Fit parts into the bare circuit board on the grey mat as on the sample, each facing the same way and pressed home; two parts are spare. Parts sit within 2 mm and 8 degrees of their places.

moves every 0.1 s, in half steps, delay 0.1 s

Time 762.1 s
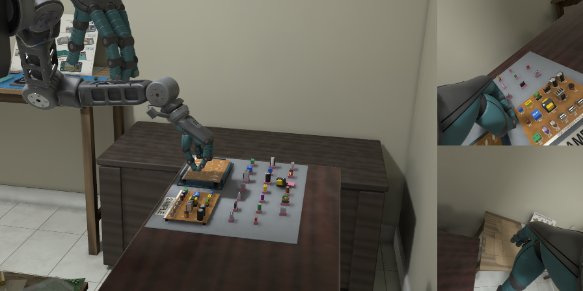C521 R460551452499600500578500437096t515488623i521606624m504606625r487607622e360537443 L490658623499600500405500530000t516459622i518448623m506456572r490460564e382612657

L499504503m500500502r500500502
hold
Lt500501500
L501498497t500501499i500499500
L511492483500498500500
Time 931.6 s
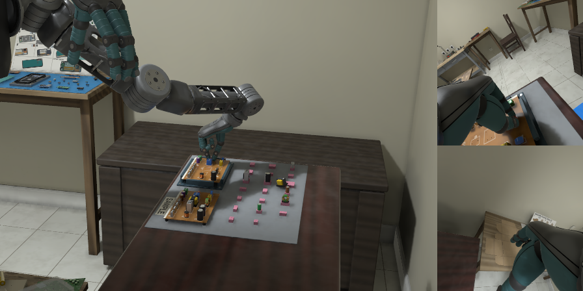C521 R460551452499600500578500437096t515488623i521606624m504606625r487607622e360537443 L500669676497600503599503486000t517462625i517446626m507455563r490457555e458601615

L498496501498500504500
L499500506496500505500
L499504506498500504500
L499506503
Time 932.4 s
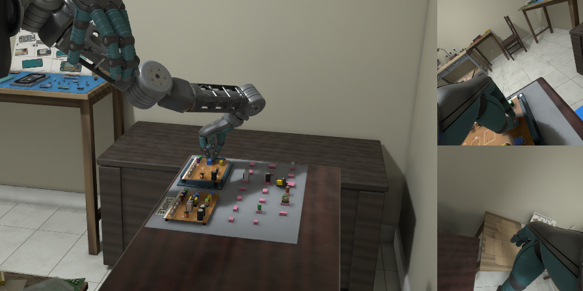C521 R460550452500600500578500437096t515488623i521606624m504606625r487607622e360537443 L500669677495600501599505486000t516462625i517446626m507455563r490457555e458599618

L497496499
L496496498501500497500t501490496i501507497
L494498499501498494500
L496504498
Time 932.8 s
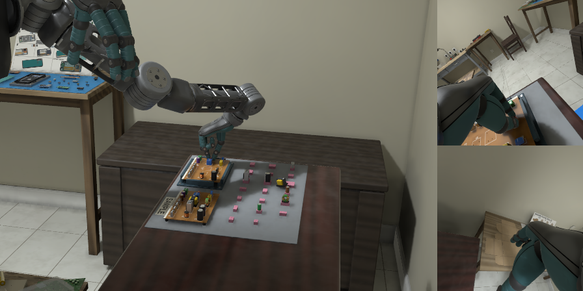C521 R460551452499600500578500437096t515488623i521606624m504606625r487607622e360537443 L499669676496600501599504486000t516462625i517446626m507455563r490457555e458601616

L499508498
L500506500
hold
hold
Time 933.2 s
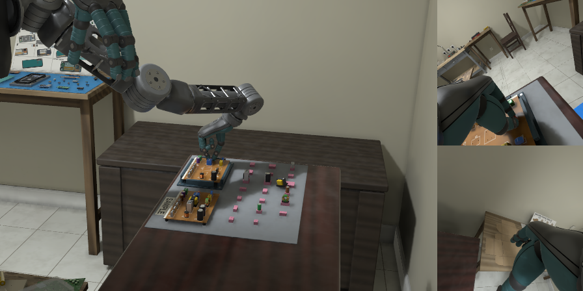C521 R460550452500600500578500437096t515488623i521606624m504606625r487607622e360537443 L499670676498600501599503486000t517462624i517446625m507455563r490457555e458601616

L497498499
L497496499
L500496500500502500500
L502500499501502502500
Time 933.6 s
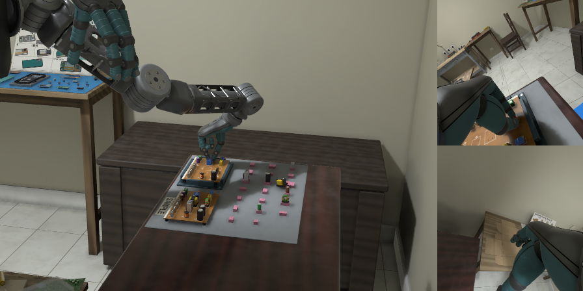C521 R460551452499600500578500437096t515488623i521606624m504606625r487607622e360537443 L499669676498600501599503486000t517462624i517447625m507455563r490457555e458601616

L500504500
L500506500
L500506500
hold
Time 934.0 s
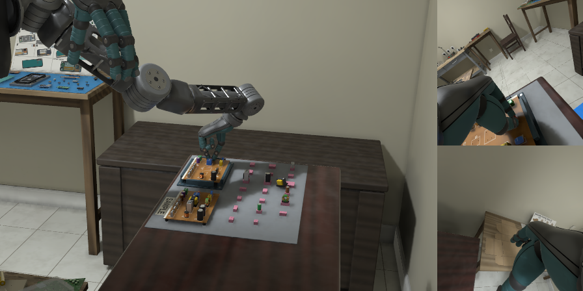C521 R460551452499600500578500437096t515488623i521606624m504606625r487607622e360537443 L500670676497600502599503486000t517462624i517446625m507455563r490457555e458601616

hold
L499498498t500489496i501510497
L499496498t500484494i502514495r500500501
L500496500502500503500i503515494
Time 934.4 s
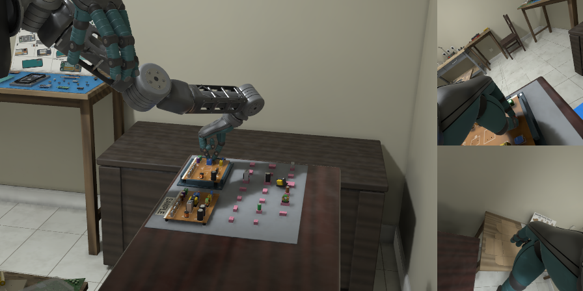C521 R460551452499600500578500437096t515488623i521606624m504606625r487607622e360537443 L500669676497600502599503486000t516462624i516446626m507455563r490457555e458601616

L503498501502500506500
Lt501483494
L501500502501500502500
hold
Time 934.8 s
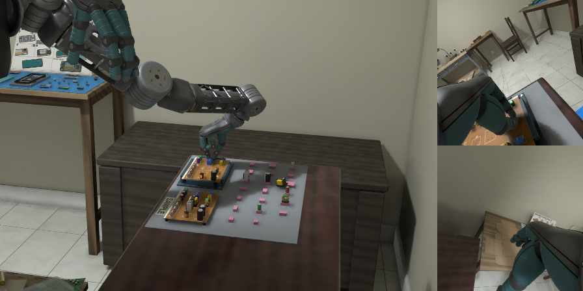C521 R460551452499600500578500437096t515488623i521606624m504606625r487607622e360537443 L500669676494600503599506486000t516461624i518446626m507455563r490456556e458600618

L500500500
hold
hold
L500502500
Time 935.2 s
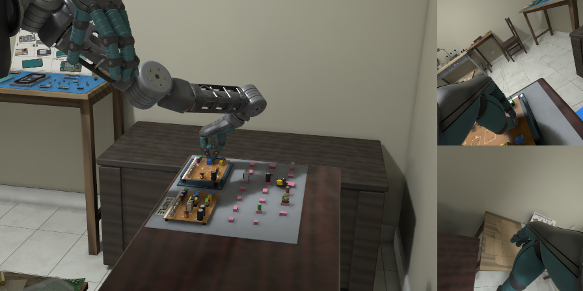C521 R460551452499600500578500437096t515488623i521606624m504606625r487607622e360537443 L500669676494600503599507486000t516461624i518446626m507455563r490456556e459599618

L500504500
L500506500
L500508500
L500508500
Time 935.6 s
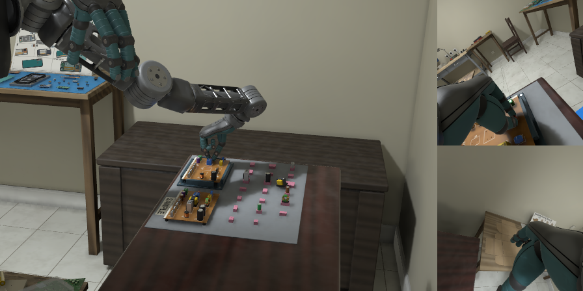C521 R460551452499600500578500437096t515488623i521606624m504606625r487607622e360537443 L500670676494600503599507486000t516460624i518446626m507455563r490456556e459599618

Lt503486495r500500499
L497508499
L497506499
L498504497
hold
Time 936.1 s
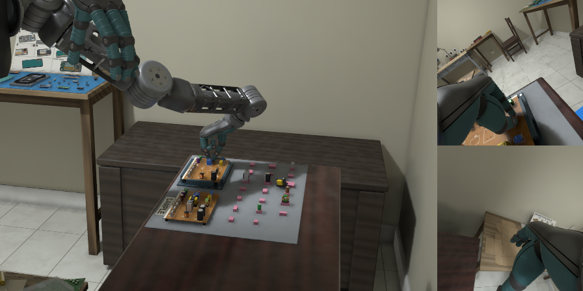C521 R460551452499600500578500437096t515488623i521606624m504606625r487607622e360537443 L500670676494600503599507486000t516460624i518445626m507455563r490457555e459599619

L498502501
L499500503
L499502503
L502500503
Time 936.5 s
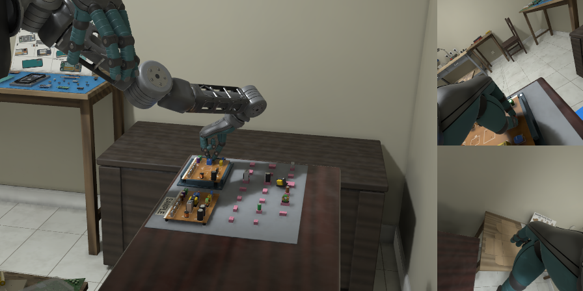C521 R460551452499600500578500437096t515488623i521606624m504606625r487607622e360537443 L500670676494600503599507486000t516460624i518445626m507455563r490457555e458599619

L503500501
L503502501
L502504503
hold
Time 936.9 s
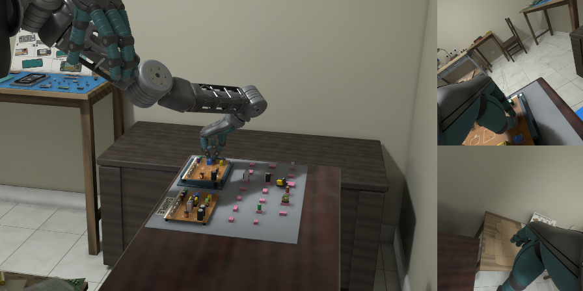C521 R460551452499600500578500437096t515488623i521606624m504606625r487607622e360537443 L500670677494600503599507486000t516460624i518445626m507455563r490457555e459599619

L502506499
Lt504486495
L499506498
hold
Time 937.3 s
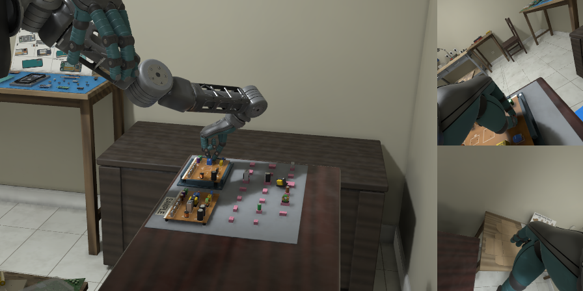C521 R460551452499600500578500437096t515488623i521606624m504606625r487607622e360537443 L500670677494600503599507486000t516459624i518445626m507455563r490457555e459599620

hold
hold
L499504498
L498504497
hold
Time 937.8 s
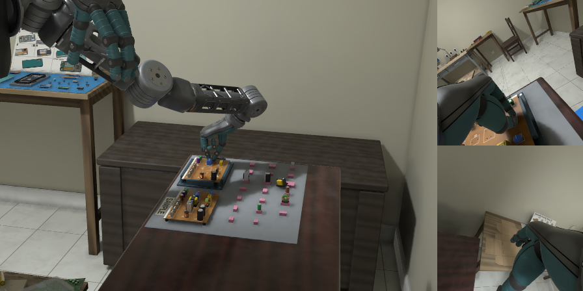C521 R460551452499600500578500437096t515488623i521606624m504606625r487607622e360537443 L500670676494600503599507486000t517460624i518445626m507455563r490457555e459599619

L499500498
L498500497
L496502498
L496500501
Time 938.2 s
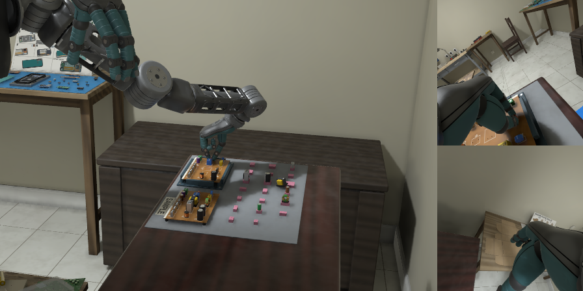C521 R460551452499600500578500437096t515488623i521606624m504606625r487607622e360537443 L500669676494600503599507486000t518460624i518445626m507455563r490457555e458599618

L497500502
L498504501
L498506501
L498508501
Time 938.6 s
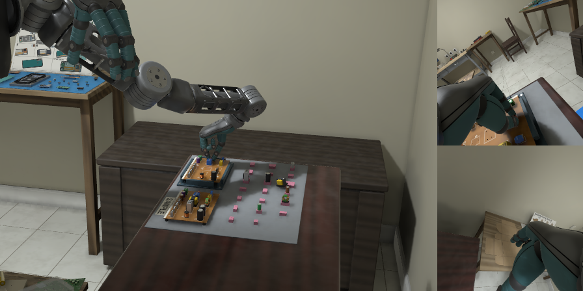C521 R460550452499600500578500437096t515488623i521606624m504606625r487607622e360537443 L500670676494600503599507486000t517460624i518446626m507455563r490457555e458600618

hold
L496506501
L494504502
hold
